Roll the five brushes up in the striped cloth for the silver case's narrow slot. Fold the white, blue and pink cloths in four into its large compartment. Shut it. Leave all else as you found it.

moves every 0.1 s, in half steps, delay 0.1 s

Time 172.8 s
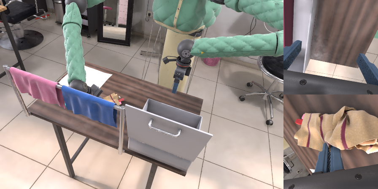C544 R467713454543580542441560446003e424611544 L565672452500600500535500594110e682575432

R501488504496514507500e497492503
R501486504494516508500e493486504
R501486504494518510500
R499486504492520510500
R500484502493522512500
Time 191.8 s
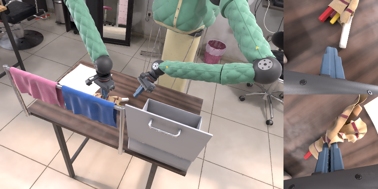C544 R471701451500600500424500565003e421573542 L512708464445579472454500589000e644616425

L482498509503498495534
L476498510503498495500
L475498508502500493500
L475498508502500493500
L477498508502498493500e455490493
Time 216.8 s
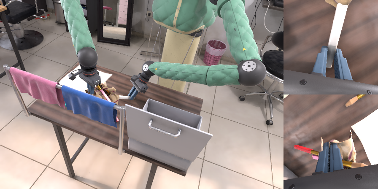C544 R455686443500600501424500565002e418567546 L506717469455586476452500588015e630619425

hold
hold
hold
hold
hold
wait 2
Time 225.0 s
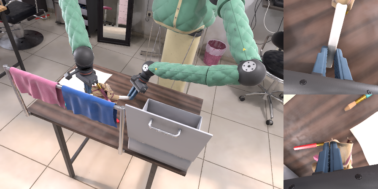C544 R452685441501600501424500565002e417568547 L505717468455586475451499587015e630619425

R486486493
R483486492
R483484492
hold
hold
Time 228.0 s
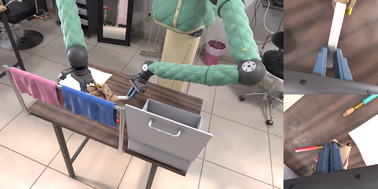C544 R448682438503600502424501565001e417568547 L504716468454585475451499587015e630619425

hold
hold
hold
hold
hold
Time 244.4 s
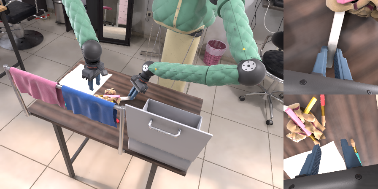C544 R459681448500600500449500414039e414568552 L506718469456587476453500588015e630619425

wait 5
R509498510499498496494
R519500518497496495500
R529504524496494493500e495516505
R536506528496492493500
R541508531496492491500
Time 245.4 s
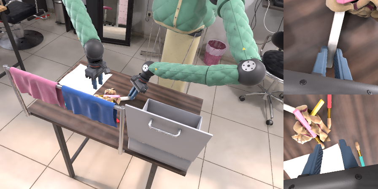C544 R464682451504600498452500412033e412569554 L506718469456587476453500588015e630619425

R544514534495492489500
R541516531493490487500e491530513
R543520530493490487500
R539522525493490487500
R534522520495490487500
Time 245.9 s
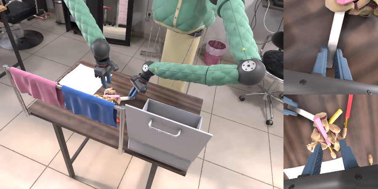C544 R474686458513599494459500409033e409573559 L506718469456587477453500588015e630619425

R531524515495490489500
R530526511495490489500
R524526506495492489500
R519530501496494491500
R516532498e511536485
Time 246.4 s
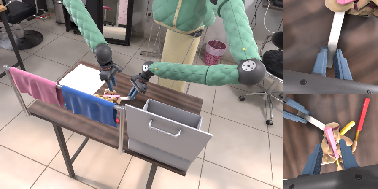C544 R482694461525596491467500406033e408582561 L506718469456587476453500588015e630619425

R516536498e515532478
R514536498e515532478
R510538499e512532482
R506530499498500500500
R504526499
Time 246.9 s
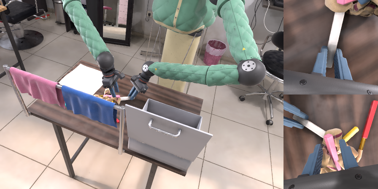C544 R486704460526596491468499405033e410589558 L506718469456587476453500588015e630619425

R504518501
R505514503
hold
hold
hold
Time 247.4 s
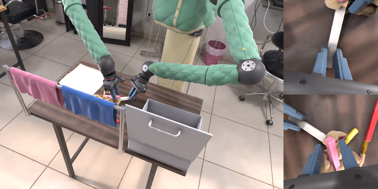C544 R487708460526596490468499405034e411592557 L506718469457587477453500588015e629619425

hold
hold
hold
R500498502500500500494
hold
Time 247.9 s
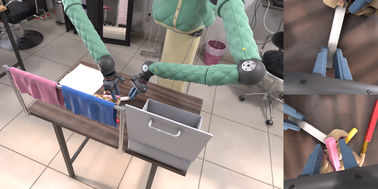C544 R486708460526596490468499405034e411592557 L506718469456587477453500588015e630619425

hold
R499498504500500500494
hold
R501498504500500500494
hold
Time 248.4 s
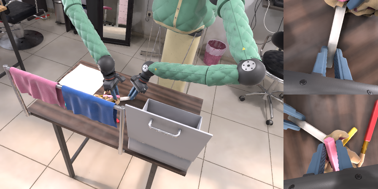C544 R486708460526596490468499405022e411592557 L506718469456587477453500588015e630619425

R500500502
hold
R499498502500500500494
hold
hold
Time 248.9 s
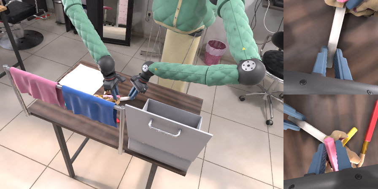C544 R486708460526596490468499405020e411592557 L506718469456587477453500588015e629619425

R501498504
hold
hold
hold
hold
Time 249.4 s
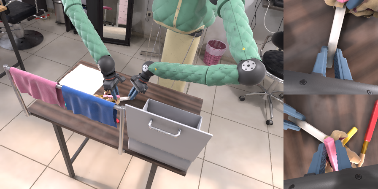C544 R486708460526596490468499405020e411592557 L506718469456587477453500588015e630619425

R500492502
R500486502
R500478502
R501474504
R499472504
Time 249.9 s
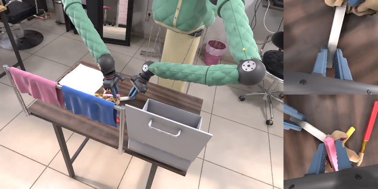C544 R486706459526596490468499405020e411591557 L506718469456587476453500588015e630619425

R499472504e503494495
R500474502e503494495
R500472502e503494495
R501476504e501498498
R499476502e501498498
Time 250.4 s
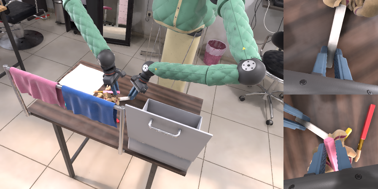C544 R487699460526596490468499405020e410587558 L506718469456587476453500588015e630619425

R499480502e501504498
R499484502e503506495
Re503506495
hold
hold
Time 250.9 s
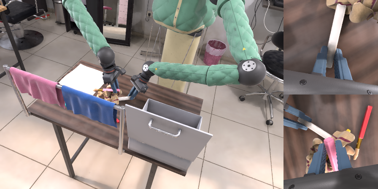C544 R486696460526596490468499405020e409585559 L506717469455586476453500588015e630619425

hold
hold
hold
hold
hold
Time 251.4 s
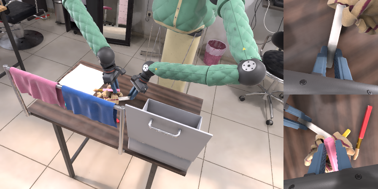C544 R486696460526596490468499405020e409585559 L506717469455586476453500588015e630619425

hold
hold
hold
hold
hold
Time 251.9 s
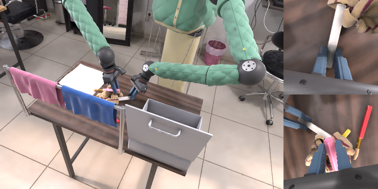C544 R486696460526596490468499405020e409585559 L506717469455586476453500588015e630619425

hold
hold
hold
hold
hold
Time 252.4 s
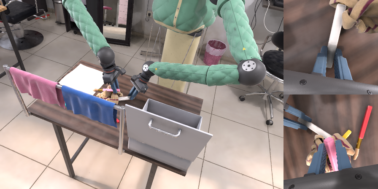C544 R486696460526596490468499405020e409585559 L506717469455586476453500588015e630619425

hold
hold
hold
hold
hold
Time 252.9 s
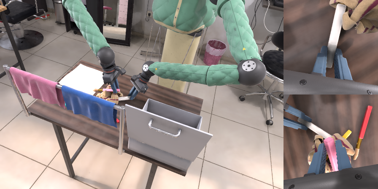C544 R486696460526596490468499405020e409585559 L506717469455586476453500588015e630619425

hold
hold
hold
hold
hold
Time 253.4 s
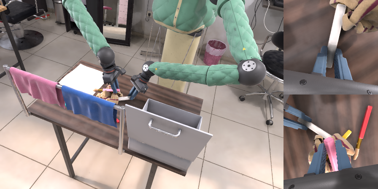C544 R486696460526596490468499405020e409585559 L506717469455586476453500588015e630619425

hold
hold
hold
hold
hold
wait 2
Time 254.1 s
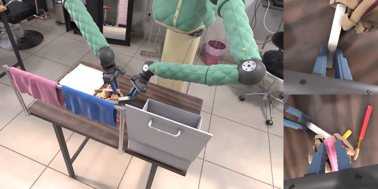C544 R486696460526596490468499405020e409585559 L506717469455586476453500588015e630619425

hold
hold
hold
hold
hold
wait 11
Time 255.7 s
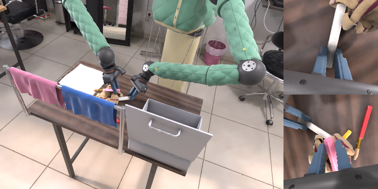C544 R486696460526596490468499405020e409585559 L506717469455586476453500588015e630619425

hold
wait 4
R500486500500500500492
R497476497
R497472495
R497476495
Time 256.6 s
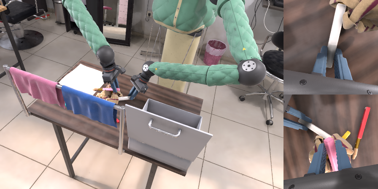C544 R486694459526596490468499405019e409584559 L506717469455586476453500588015e630619425

R498484499
hold
hold
hold
hold
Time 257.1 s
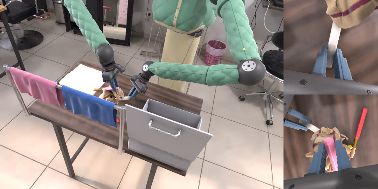C544 R486691458526596490468499405019e409583559 L506717469455586476452500588015e630619425

hold
hold
R498486499
R497478497
R497474495
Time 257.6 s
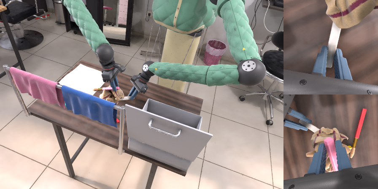C544 R486690458526596490468499405019e409583559 L506718469455586476453500588015e630619425

R497476497500500502500e506496490
R498482499e506498490
R500492500500500500494e506502490
hold
R499496502498500500494
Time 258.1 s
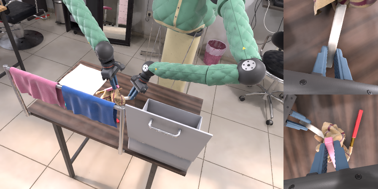C544 R485687456526596490468499405014e409580559 L506718469456587476453500588015e630618425

hold
hold
hold
hold
hold
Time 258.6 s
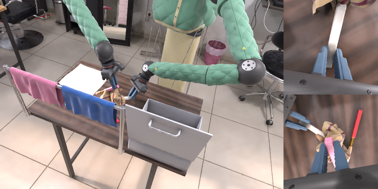C544 R485687456526596490468499405014e409580559 L506718469456587476453500588015e630618425

hold
R500488500
R497478497
R497472495
R497476495
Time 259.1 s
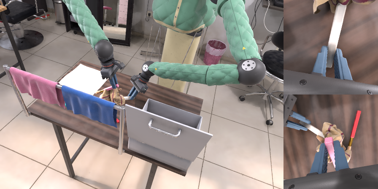C544 R485684456526596490468499405014e409579559 L506718469456586476453500588015e630618425

R498484499
hold
hold
hold
hold
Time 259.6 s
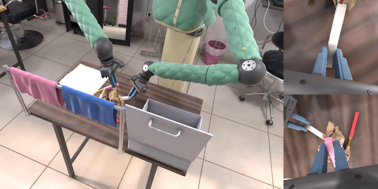C544 R485682455527596490468499405014e409578559 L506717469455586476453500588015e630618425

hold
hold
R498486499
R497476497
R495472495
R495474497
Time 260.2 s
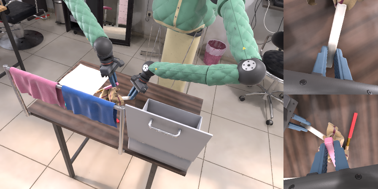C544 R485680454527596490468499405014e409577559 L506717469455586476453500588015e630618425

R496482499e507496488
hold
R498494500
hold
hold
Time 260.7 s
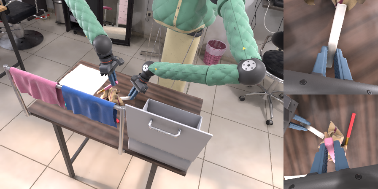C544 R484677453526596490468499405014e409575559 L506718469456586476453500588015e630618425

hold
hold
hold
hold
R498488500
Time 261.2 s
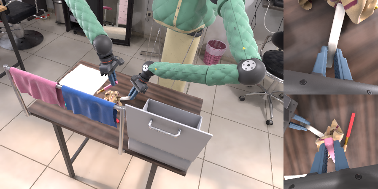C544 R484677453526596490468499405014e409575559 L506718469456587476453500588015e630618425

R497478497
R497474495
R499476496
R500484498
hold
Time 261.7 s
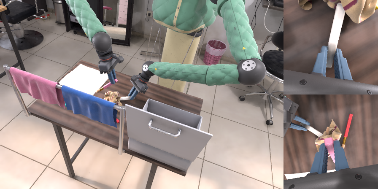C544 R483673452526596490468498405014e409573559 L506718469456587476453500588015e630618425

hold
hold
hold
hold
hold
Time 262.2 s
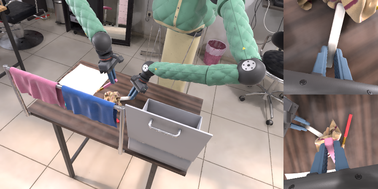C544 R483673452526596490468499405014e409573559 L506718469456587476453500588015e630618425

hold
hold
hold
hold
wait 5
R492498500503500503500
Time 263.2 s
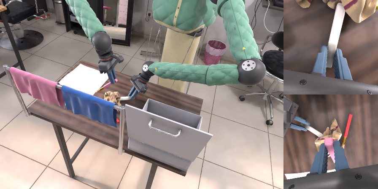C544 R483673452526596490468499405014e409573559 L506718469456587476453500588015e630618425

R482498494504500507500
R475500490505502511500e516494473
R468502488504502516500e519488470
R461504483505502519500e524490463
R456508482507502521500e525498461
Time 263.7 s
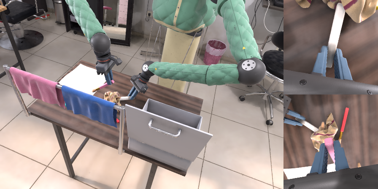C544 R478673449518598493467499406014e411570556 L506718469456587476453500588015e630618425

R451508479510502522500e530494455
R450518482510502522500e532500455
R448518482508502523500e532504455
R448516482508502525500e534504454
R448518484508502525500e536506454
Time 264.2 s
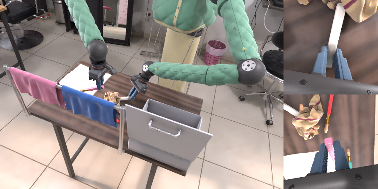C544 R466678443499600501466500406014e418567547 L506718469456587476453500588015e630618425

R449522486508500525500
R447526485508500523500
R447530487507500521500
R443538486507500521500
R441542486505500521500
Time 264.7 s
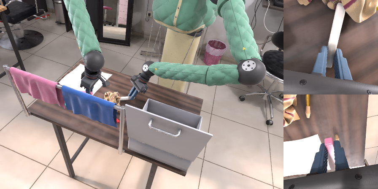C544 R453684439480598508465500406014e425568538 L506718469456587476453500588015e630618425

R443548486506500523500e530568463
R446554489508500523500e532578465
R452558492507500521500e535580466
R455560493507500521500e534594471
R468556496504500517500e533586475
